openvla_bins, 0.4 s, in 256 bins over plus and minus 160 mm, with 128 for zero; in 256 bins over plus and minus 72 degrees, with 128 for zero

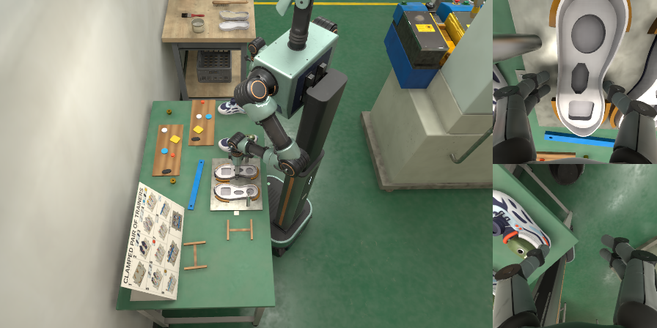R 51 -486 1889, -2 54 84, 65 -63 42, 77, tips 0 -48 145, 12 47 146, -12 46 147. L -50 25 1686, -4 54 84, 3 84 -54, 80, tips 0 52 145, 12 -45 147, -12 -46 146. Base. Camera 2323, 2 -54 -84

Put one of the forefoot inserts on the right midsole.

128 128 128 128 128 128 156 128 128 128 128 128 128 128 128 128 129 115 107 128 128 128 156 128 126 128 128 128 128 128 128 128 128 128 128
